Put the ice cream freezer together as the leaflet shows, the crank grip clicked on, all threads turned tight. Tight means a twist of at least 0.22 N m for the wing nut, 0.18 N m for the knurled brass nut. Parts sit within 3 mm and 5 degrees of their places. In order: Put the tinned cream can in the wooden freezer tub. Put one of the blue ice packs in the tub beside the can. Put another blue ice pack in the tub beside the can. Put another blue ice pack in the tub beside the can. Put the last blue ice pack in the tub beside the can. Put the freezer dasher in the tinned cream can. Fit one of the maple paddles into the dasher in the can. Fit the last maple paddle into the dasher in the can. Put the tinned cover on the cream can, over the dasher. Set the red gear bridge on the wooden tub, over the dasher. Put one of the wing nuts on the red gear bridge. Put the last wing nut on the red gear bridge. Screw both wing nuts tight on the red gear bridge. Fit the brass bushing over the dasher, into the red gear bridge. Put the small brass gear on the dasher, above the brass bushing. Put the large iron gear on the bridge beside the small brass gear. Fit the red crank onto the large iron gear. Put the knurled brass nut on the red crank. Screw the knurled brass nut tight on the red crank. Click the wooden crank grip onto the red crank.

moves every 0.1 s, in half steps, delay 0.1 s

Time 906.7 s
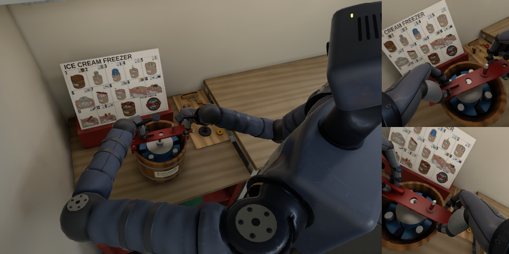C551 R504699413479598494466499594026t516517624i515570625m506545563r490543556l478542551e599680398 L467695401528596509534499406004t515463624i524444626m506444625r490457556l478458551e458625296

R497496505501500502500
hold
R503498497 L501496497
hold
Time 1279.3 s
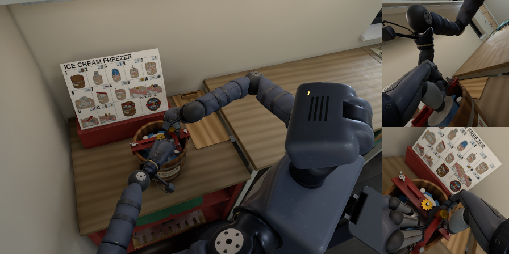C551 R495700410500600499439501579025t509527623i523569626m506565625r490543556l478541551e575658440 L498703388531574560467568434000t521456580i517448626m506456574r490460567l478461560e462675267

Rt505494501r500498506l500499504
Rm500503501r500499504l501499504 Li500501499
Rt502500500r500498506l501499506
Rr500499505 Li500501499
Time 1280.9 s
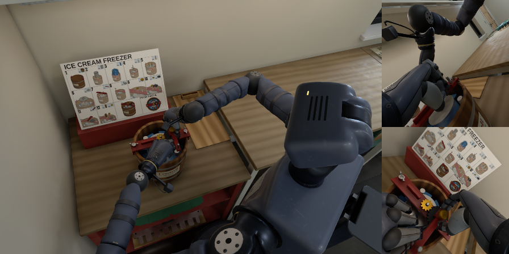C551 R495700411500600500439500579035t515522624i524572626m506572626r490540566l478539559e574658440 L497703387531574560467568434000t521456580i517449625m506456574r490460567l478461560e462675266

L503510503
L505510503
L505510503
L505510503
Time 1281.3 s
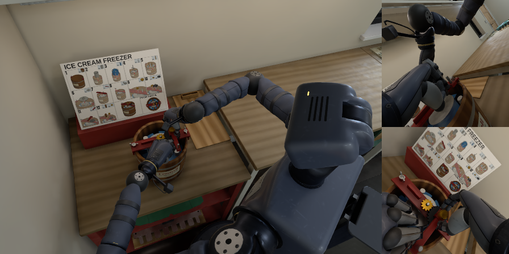C551 R495700411500600500439500579035t515522624i524572626m506572626r490540566l478539559e574658440 L497703387531574560467568434000t521456580i517449625m506456574r490460567l478461560e462675266

L503510503
hold
Li500502499
hold
hold
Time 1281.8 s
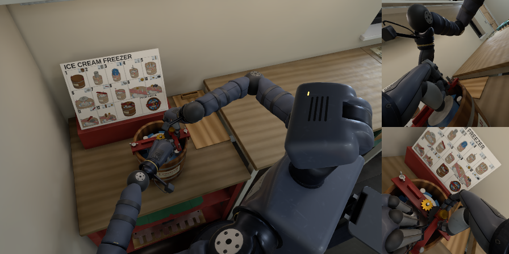C551 R495700410500600500439500579035t515522624i524572626m506572626r490540566l478539559e574658440 L498703388531574560467568434000t521456580i517449625m506456574r490460567l478461560e462675266

L496508499
L491506499e497494499
L489508498e497494497
L488510496
L491510497
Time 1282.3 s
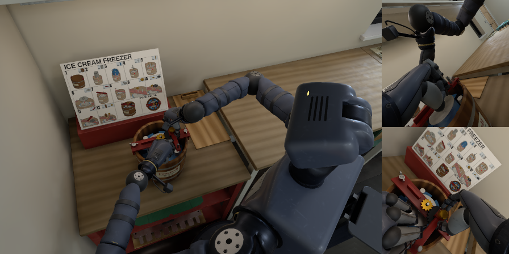C551 R495700411500600500439500579035t515522624i524572626m506572626r490540566l478539559e574658440 L497703387531574560467568434000t521456580i517449625m506456574r490460567l478461560e462674266

hold
hold
hold
L496502499
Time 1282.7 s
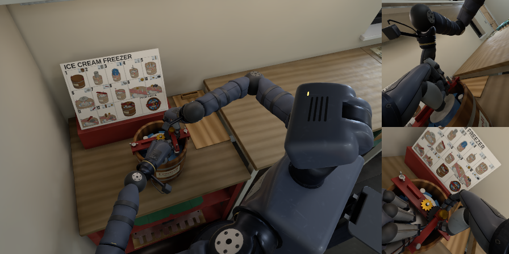C551 R495700411500600500439500579035t515522624i524572626m506572626r490540566l478539559e574658440 L496703387531574560467568434000t521456580i517449625m506456574r490460567l478461560e462674266

L494498500
L496502501i500500499
R500500500 L498512501i500499500
L505512503i500499500
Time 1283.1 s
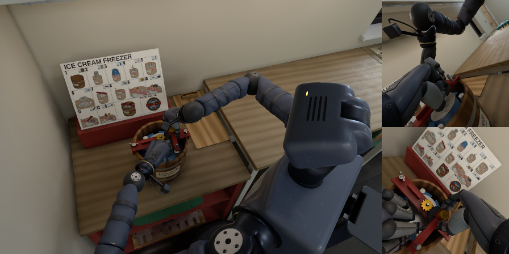C551 R495700411500600500439500579035t515522624i524572626m506572626r490540566l478539559e574658440 L495704387531574559467567434000t521456580i518454624m506456574r490460567l478461560e462674266

L509506503i500499500
L514502504i500499500
L513500502
L509500501i500499500
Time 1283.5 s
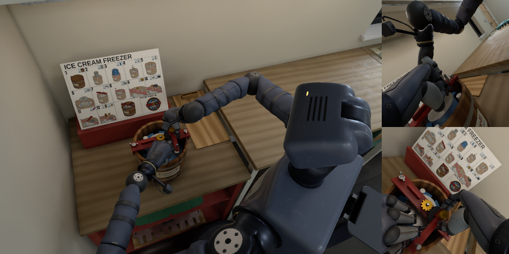C551 R495700411500600500439500579035t515522624i524572626m506572626r490540566l478539559e574658440 L497705388531574560467567434000t521457580i518455623m506456574r490460567l478461560e462675266

hold
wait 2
Rt500499500i500501500m500501500 L503498501
R500500500500494500500 L505496503i500499500
R500500500500464500500 L507496502
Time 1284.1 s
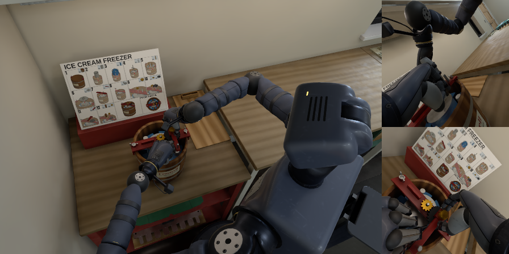C551 R495700411500600500439500579036t515521624i524572626m506572626r490540566l478539559e575658440 L498705388531574560467567434000t521457580i518456623m506456574r490460567l478461560e462675267

R502500499500432500500e557488525 L507496502
R503500501500416500500
R503498501498414501500
R500498500498414501500
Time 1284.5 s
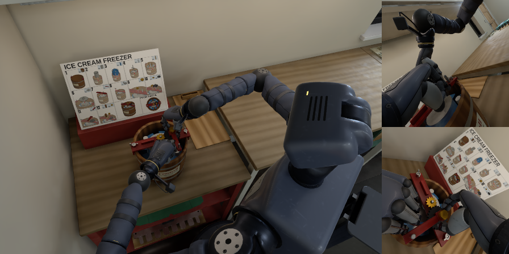C551 R495700411501600500412501548037t515521624i524573626m506573626r490540566l478539559e584657444 L499704388531574560467567434000t521457580i518456623m506456574r490460567l478461560e462674267

R500500500498412501500 Li499498501
R500500500501412502500
R501498502499420503500t500504500i500495500m500495500 Li499497501
R503498503499450503500t500505500i500494500m500494500e505492503
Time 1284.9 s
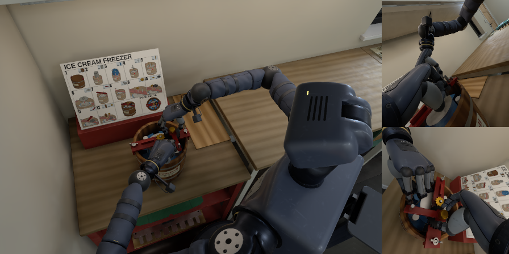C551 R495700410501600501402501478037t515521624i524573626m506573626r490540566l478539559e592655447 L499704388531574560467567434000t521456580i518455624m506456574r490460567l478461560e462675267

R508500504500480500500i500494500m500494500 Li500497501
R507500502500496500500t500504500i500494499m500494499
Rt500504500i500498499m500497499
R503502501m500499499
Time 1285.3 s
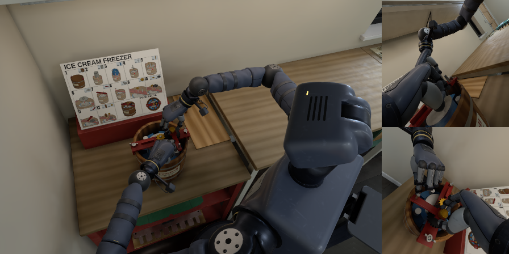C551 R496700411500600500407500463026t515526624i524567626m506567626r490540566l478539559e593654447 L499704388531574560467567434000t521456580i518454624m506456574r490460567l478461560e462675267

R503502501500504500500t500504500i500499500
R503500501500516500500t500504500i499500500
R503500501500530500500t500504500i499500500
R502500499500536500500t500499500i500499500
